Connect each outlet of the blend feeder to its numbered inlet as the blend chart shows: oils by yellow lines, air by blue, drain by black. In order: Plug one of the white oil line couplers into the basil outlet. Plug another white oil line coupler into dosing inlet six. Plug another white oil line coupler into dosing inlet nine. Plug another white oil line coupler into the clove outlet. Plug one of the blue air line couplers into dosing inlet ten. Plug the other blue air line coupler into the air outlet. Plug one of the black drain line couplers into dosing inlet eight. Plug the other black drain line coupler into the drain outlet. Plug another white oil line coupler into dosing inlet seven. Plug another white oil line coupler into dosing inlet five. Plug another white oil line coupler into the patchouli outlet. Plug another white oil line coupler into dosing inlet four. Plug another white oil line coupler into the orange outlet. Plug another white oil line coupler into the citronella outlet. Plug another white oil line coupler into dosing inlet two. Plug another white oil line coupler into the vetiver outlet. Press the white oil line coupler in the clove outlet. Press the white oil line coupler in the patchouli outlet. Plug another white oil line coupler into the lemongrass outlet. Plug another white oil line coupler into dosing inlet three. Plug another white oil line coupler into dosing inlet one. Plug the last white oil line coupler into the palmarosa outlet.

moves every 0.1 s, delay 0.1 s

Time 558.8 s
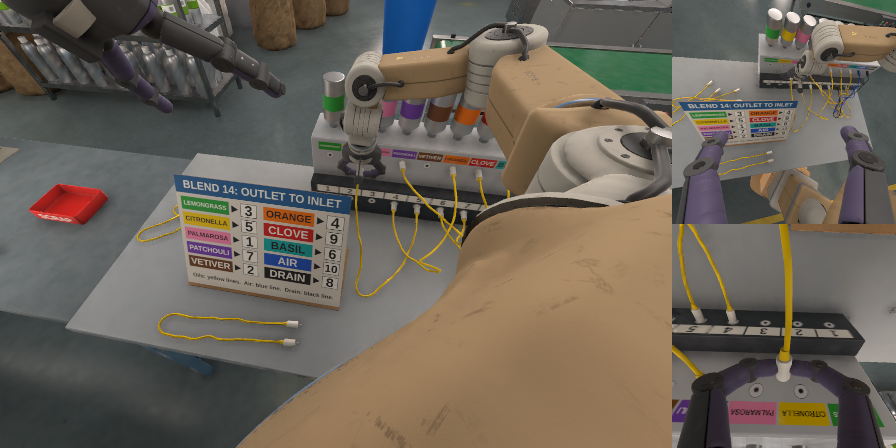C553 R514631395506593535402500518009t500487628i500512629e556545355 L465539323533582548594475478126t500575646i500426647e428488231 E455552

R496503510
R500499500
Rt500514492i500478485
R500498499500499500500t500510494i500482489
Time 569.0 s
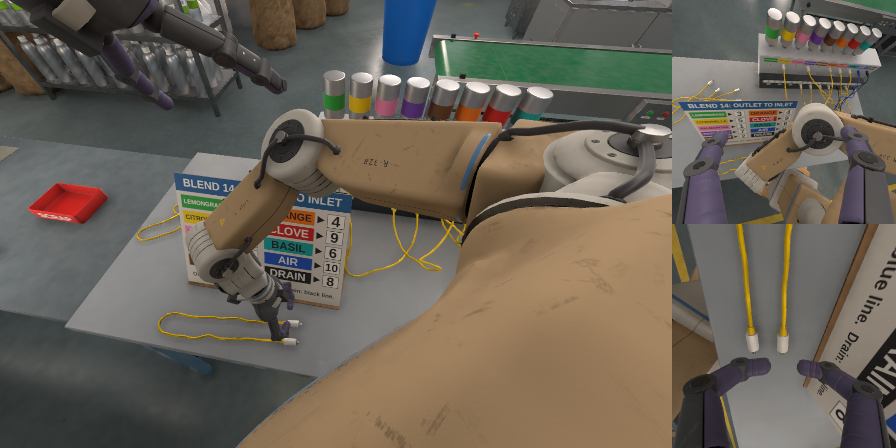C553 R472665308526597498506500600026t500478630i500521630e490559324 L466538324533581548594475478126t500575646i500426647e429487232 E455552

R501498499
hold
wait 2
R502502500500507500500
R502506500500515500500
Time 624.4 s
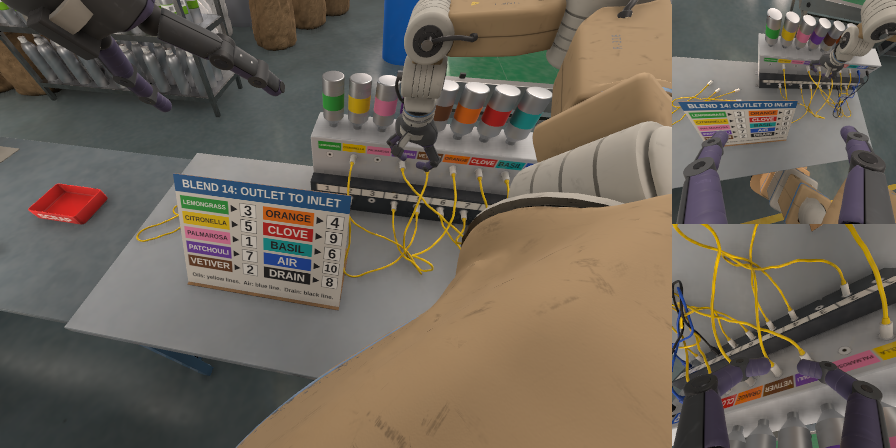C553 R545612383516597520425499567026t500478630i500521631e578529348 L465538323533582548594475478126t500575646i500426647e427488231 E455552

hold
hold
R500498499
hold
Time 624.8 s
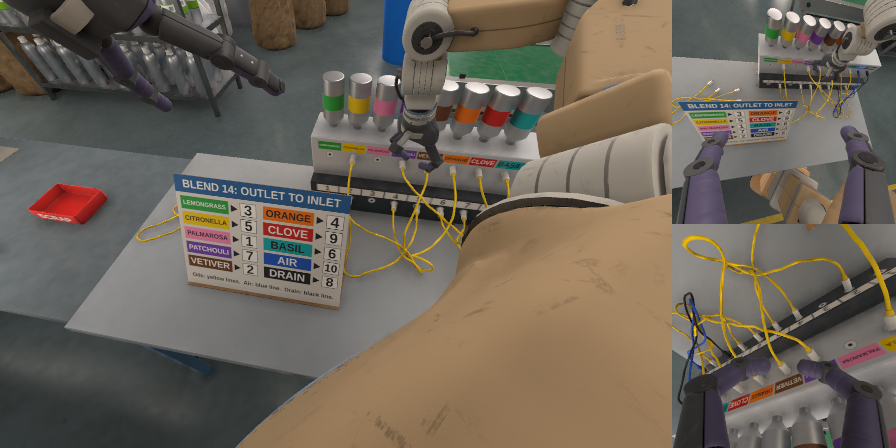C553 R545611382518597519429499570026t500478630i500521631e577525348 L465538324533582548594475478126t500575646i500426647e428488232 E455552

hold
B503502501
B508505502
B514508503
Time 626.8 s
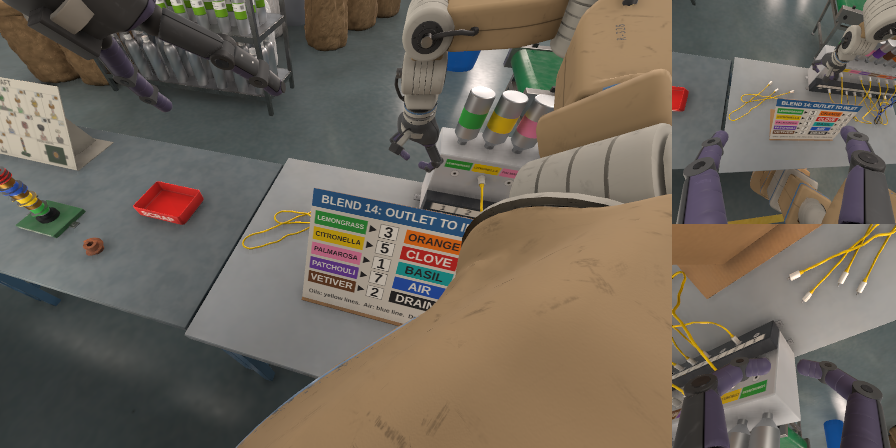C553 R545611382518597519429500570026t500478630i500521631e580525347 L465538323533582548594475478126t500575646i500426647e430488231 E455552

B533520507
B528517506
B523514505
B519511504
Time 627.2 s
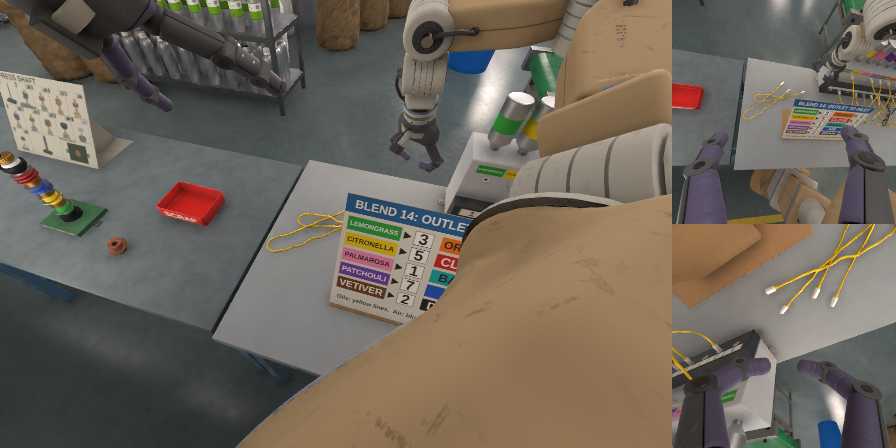C553 R546611382518597519429500570026t500478630i500521631e580525347 L466538323533581548594475478126t500575646i500426647e430488231 E455552

B513508503
B507504502
hold
hold
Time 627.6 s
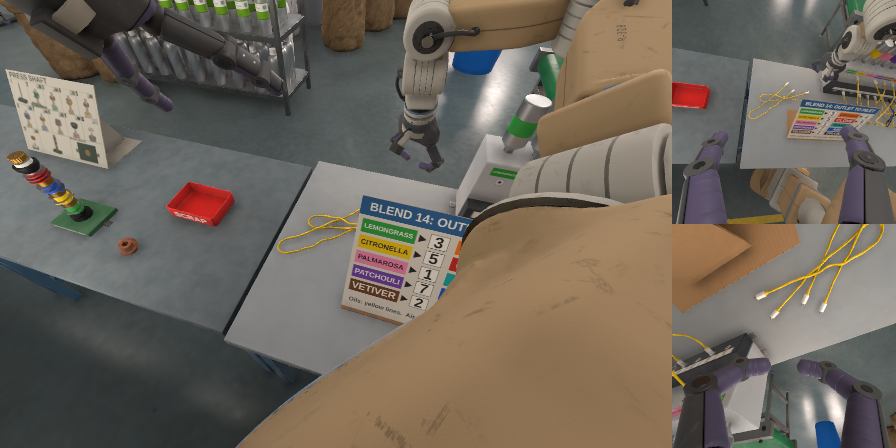C553 R546610382518597519429500570026t500478630i500521631e578526348 L466538323533581548594475478126t500575646i500426647e429487231 E455552

hold
hold
hold
R499500498 L499501498
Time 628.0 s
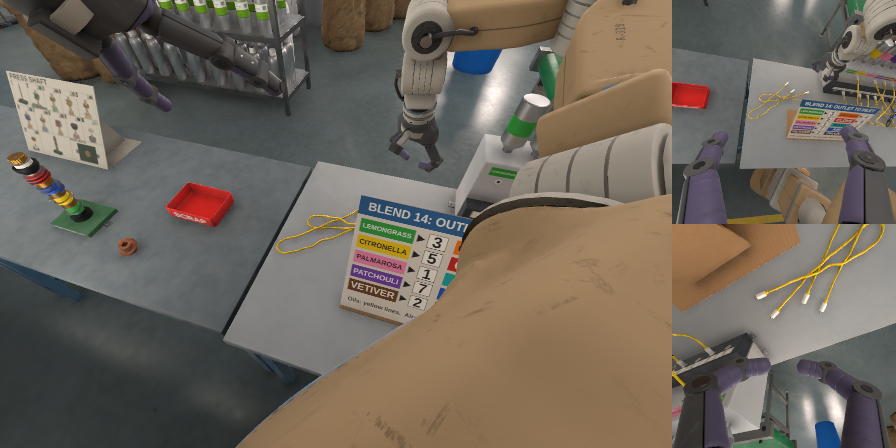C553 R545610382518597519429500570026t500478630i500521631e576525348 L465538323533582548594475478126t500575646i500426647e427488232 E455552

R501507498e499508500 L501507498e503508502
R501515498e499517501 L501515497e504516501
R501522498e499523501 L501522497e503522501
R500522498e498522501 L500523498e501522502
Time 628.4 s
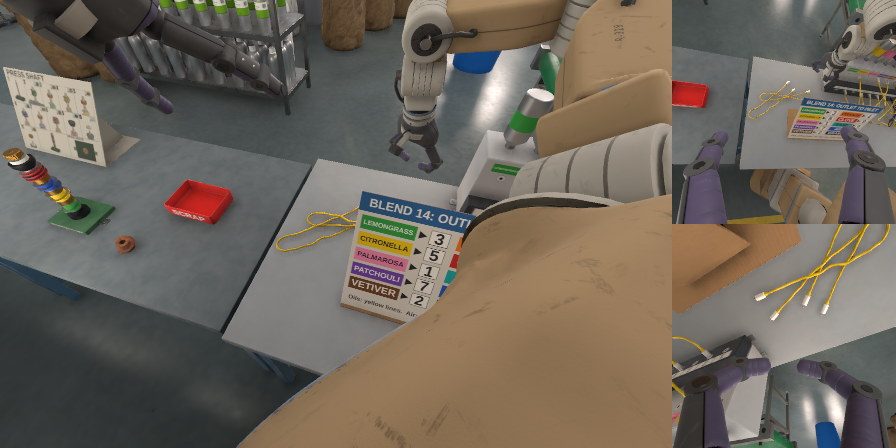C553 R545611382518597519429500570026t500478630i500521631e577524348 L465539323533582548594475478126t500575646i500426647e428486231 E455552

R500521498e498521501 L499522498e501521502
R500514498e499519500 L499515497e504519501
R500505498e500511500 L500506497e505512501
hold
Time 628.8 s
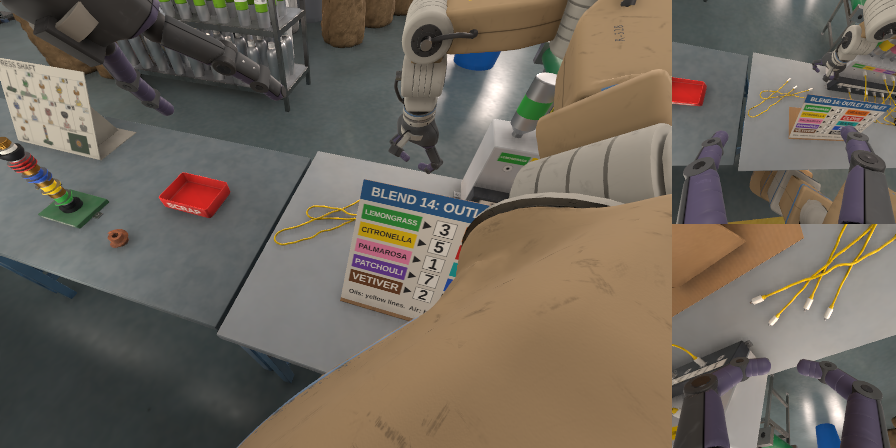C553 R545611381518597519429500570026t500478630i500521631e577525348 L465539323533582548594475478126t500575646i500426647e428486231 E455552

hold
hold
hold
R504515494500513500500
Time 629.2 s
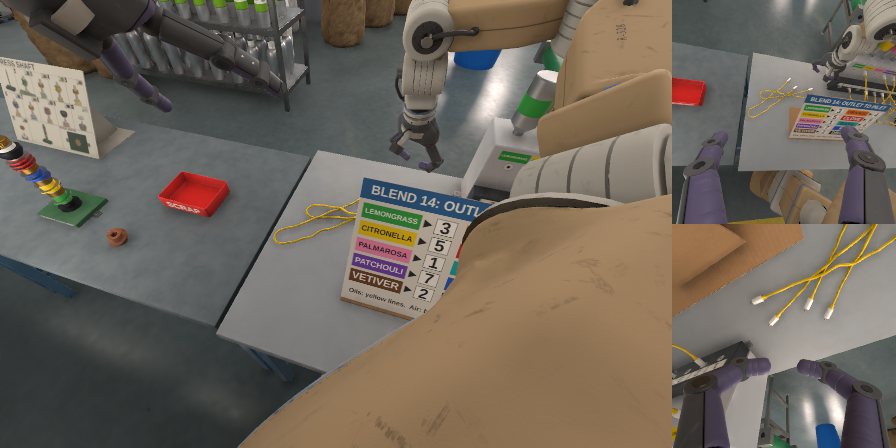C553 R545611382518597519429500570026t500478630i500521631e577525348 L465538323533582548594475478126t500575646i500426647e428486231 E455552

R508531489500526500500
R510539487500531499500
R510539487501531500500
R510538486501531500500e491524506
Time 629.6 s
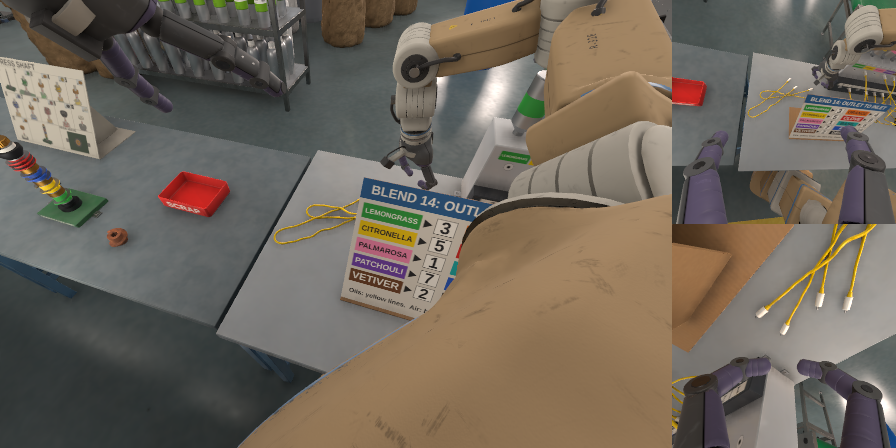C553 R549624378525596511457500591026t500478630i500521631e573528350 L465539323533582548594475478126t500575646i500426647e429486231 E455552

R510537484500532500500e495528504 Le502502502
R511536483500532500500e496526502 Le502502503
R510534483500531501500e497522501
R508529487500525500500e497520500
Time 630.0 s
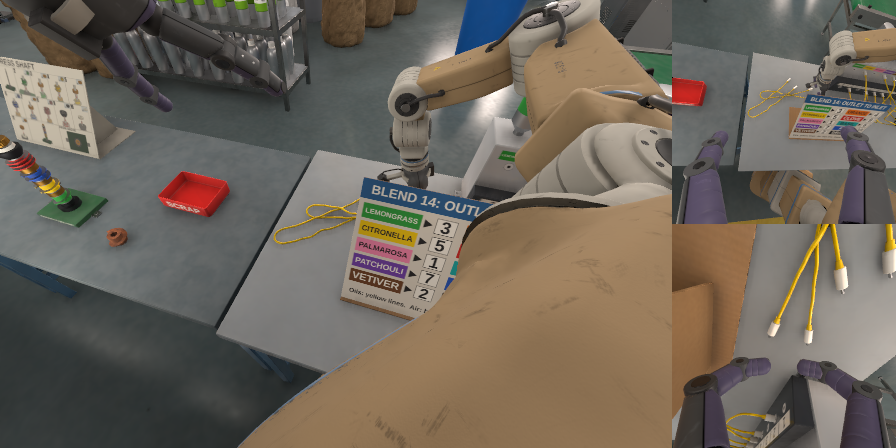C553 R553640372528596499503500600026t500478630i500521631e570538352 L465538323533582548594475478126t500575646i500426647e429486230 E455552

R504523491501520500500e495518501
R501520494501517501500e500524498
R502516495500514501500e503526496
R504508496500508500500e504518496
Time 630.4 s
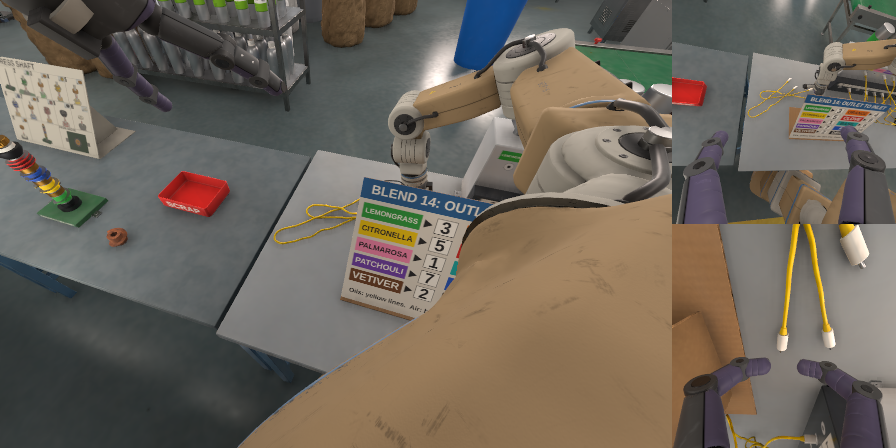C553 R555650368526596491531500595026t500478630i500521631e569547352 L465538323533581548594475478126t500575646i500426647e429486230 E455552

hold
R499498498
hold
R501505498
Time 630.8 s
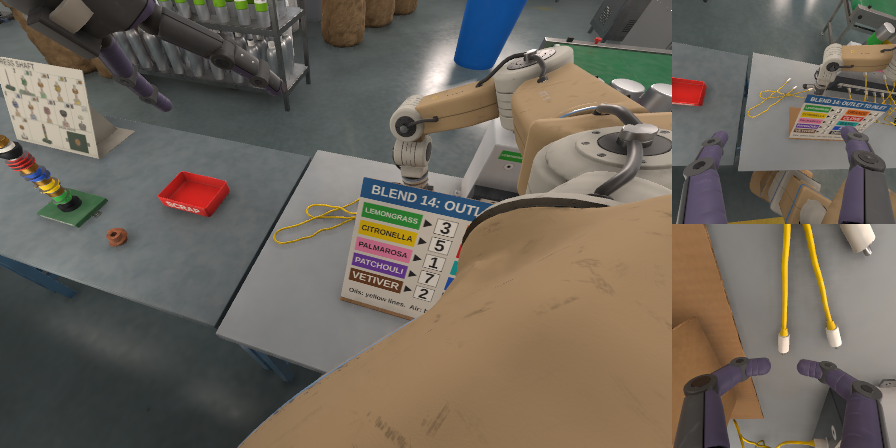C553 R555652368526596490536500593026t500478630i500521631e571551351 L465538323533581548594475478126t500575646i500426647e429486230 E455552

R503520498500499501500
R503530498500498501500
R502525498
R500514498
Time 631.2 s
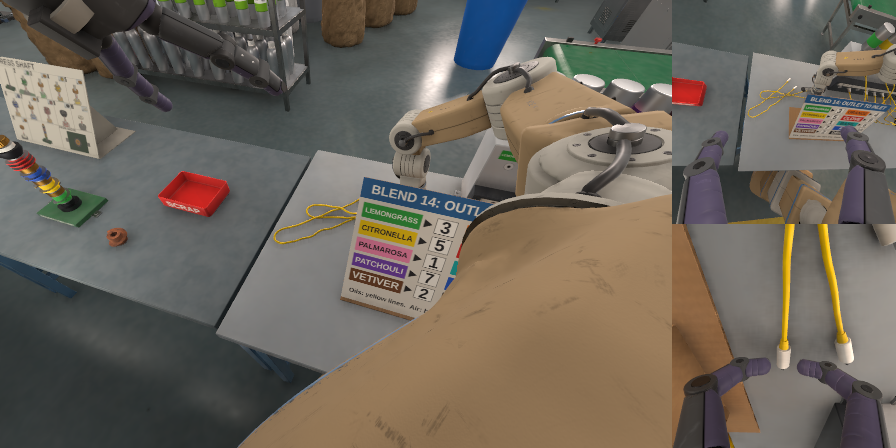C553 R556661368526596490534501594026t500478630i500521631e568555351 L465538323533582548594475478126t500575646i500426647e429486230 E455552

R500506498
R500502498
hold
hold
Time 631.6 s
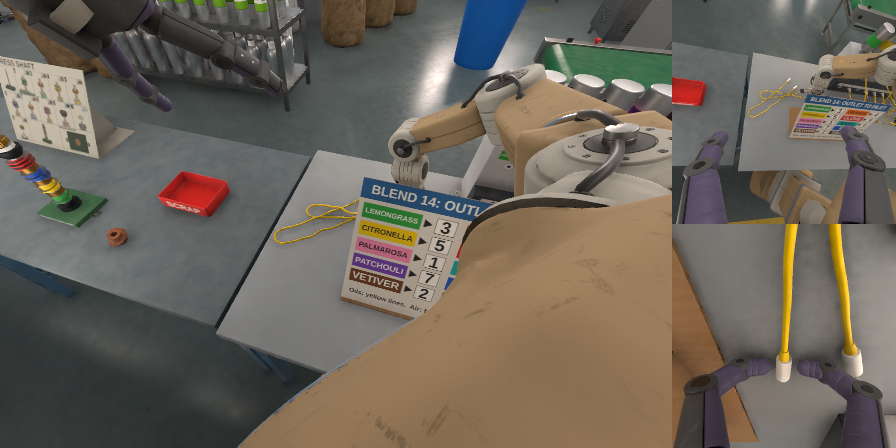C553 R556664368526596491534500594026t500478630i500521630e567557351 L465538323533581548594475478126t500575646i500426647e429486231 E455552

Rt500503500i500497500
Rt500504500i500495500
hold
Rt500503501i500496501
Ri500496501
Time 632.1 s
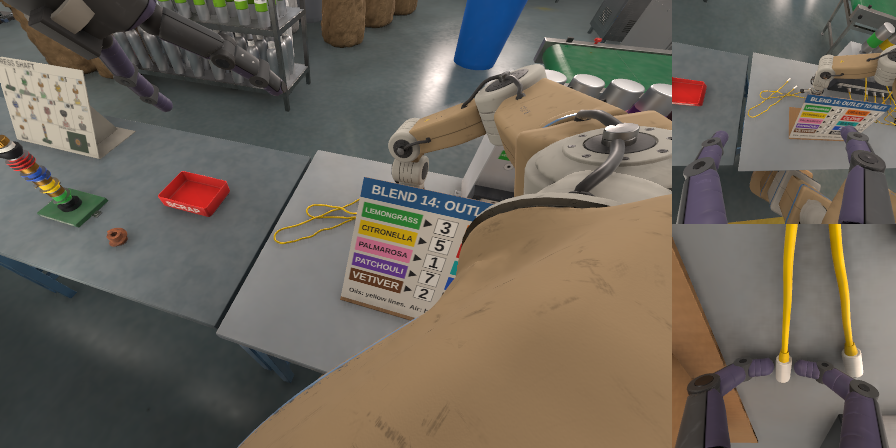C553 R556664368525596491534500594018t500482629i500517630e567557351 L465538323533582548594475478126t500575646i500426647e429486231 E455552

Rt500502501i500496501
Rt500503501i500496501
Rt500500499i500498499
R501500499t500507495i500487492
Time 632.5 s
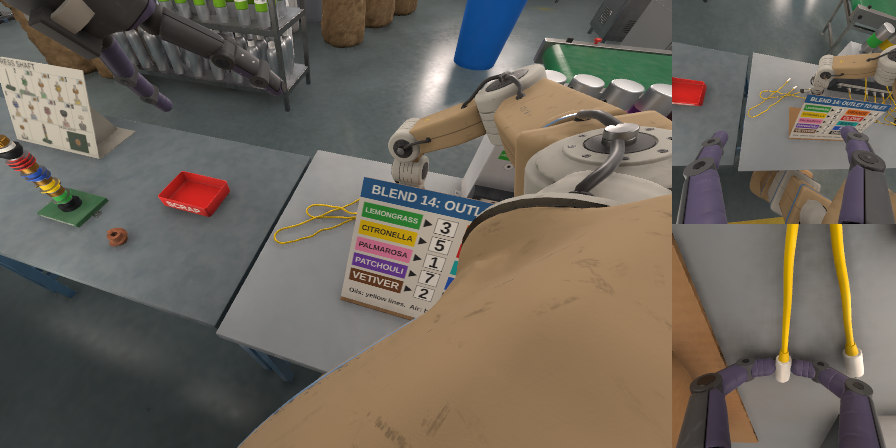C553 R556664368525596491534500594013t500484630i500514630e567557351 L465538323533581548594475478126t500575646i500426647e429486231 E455552

Rt500514490i500477483
Rt500517490i500475482
Rt500512493i500481488
Rt500510496i500485493
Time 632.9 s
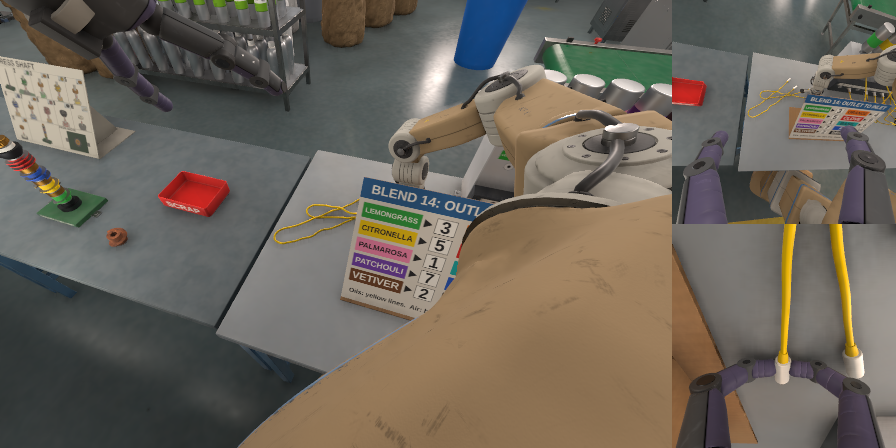C553 R556664368525596491534500594009t500486628i500511628e567558351 L465538323533582548594475478126t500575646i500426647e429486230 E455552

Rt500507497i500489495
Rt500507497i500488495
R500497499t500510495i500485491
R502481499500495500500t500512493i500481488
R504461498500489500500t500510495i500484491
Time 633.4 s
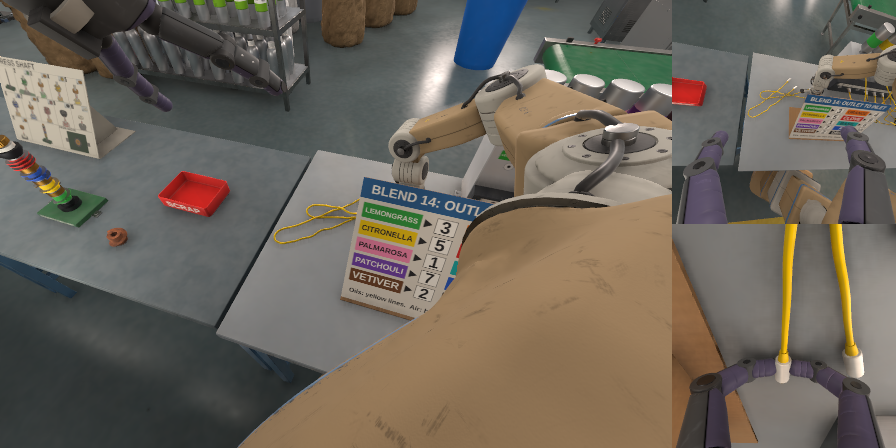C553 R556664368525596491534500594010t500485629i500512629e567557351 L465538323533581548594475478126t500575646i500426647e429486231 E455552

R510455498500480500500t500508496i500487493
R517458498500472499500t500510495i500484491
R523463499500468499500t500512493i500481488
R527467499500467499500t500514491i500478485
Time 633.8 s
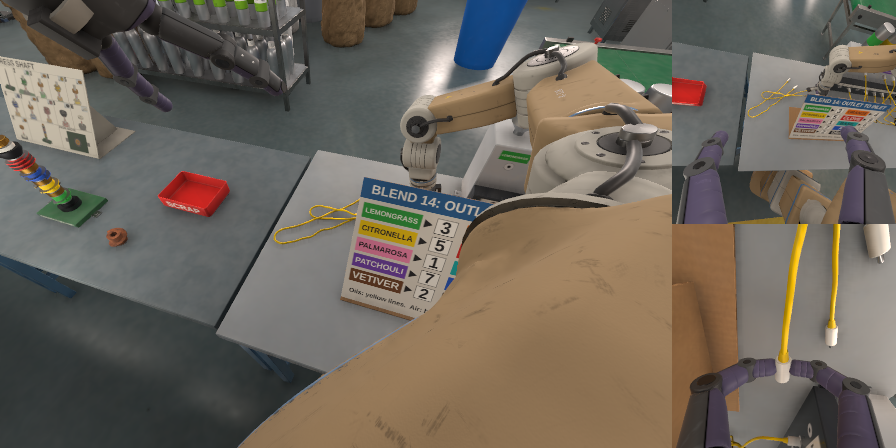C553 R560648368527596498508500600010t500485629i500512629e578548348 L465538323533581548594475478126t500575646i500426647e429486230 E455552

R529468499499467499500t500516490i500476483
R529468499499467500500t500517489i500474481
R530468499500467500500
R530470499500468500500
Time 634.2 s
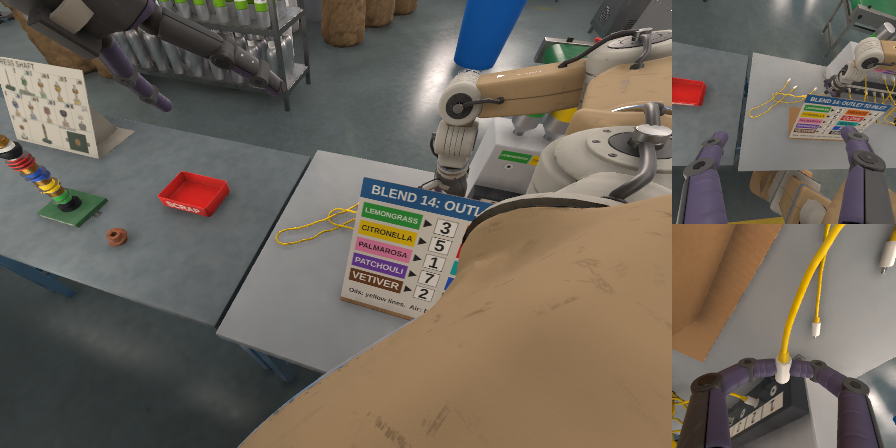C553 R572635369525596510461500592009t500486628i500512629e594542339 L465538323533582548594475478126t500575646i500426647e428486230 E455552

R531473500500468500500e531485463
R534477502500467499500e527479462
R537482504500467499500e522479463
R540485506500467500500e518482464
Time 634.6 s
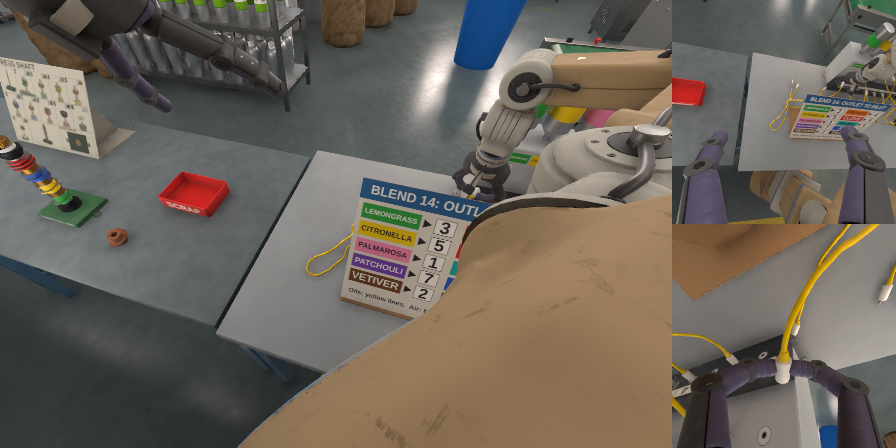C553 R584625370517596520423500564009t500486628i500512629e607535323 L465539323533581548594475478126t500575646i500426647e428486231 E455552

R542489513500474500500e512489474
R542492520501482500500e504496490
R528495517501490500500
R512497507t500515490i500476483
